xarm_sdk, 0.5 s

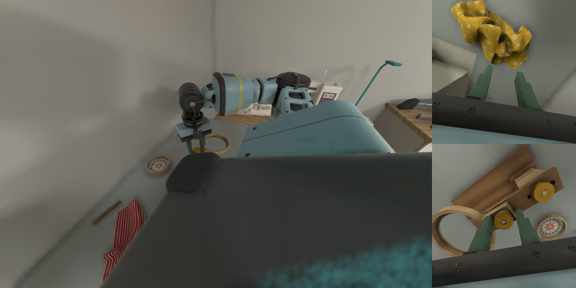R 323 -444 219, 0 -1 -100, 68 74 0, 38. L 391 267 217, 1 0 -100, 99 16 0, 38. Base. Head -70 40. Camera 114 -80 598, 26 -72 -65, -94 -34 0
right.set_servo_cartesian([323.2, -444.1, 219.5, -179.8, 0.5, 137.4])
right.set_gripper_position(293)
left.set_servo_cartesian([390.5, 266.7, 216.7, 179.7, 0.2, 99.4])
left.set_gripper_position(296)
base.move(0.0, 0.0, 0.0)
head.move(-70.4, 40.3)

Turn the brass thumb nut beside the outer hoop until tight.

right.set_servo_cartesian([323.0, -444.0, 219.0, -179.6, 0.1, 177.2])
right.set_gripper_position(107)
left.set_servo_cartesian([390.7, 266.7, 216.6, 179.7, 0.2, 99.4])
base.move(0.1, -0.1, 0.0)
head.move(-70.2, 40.3)
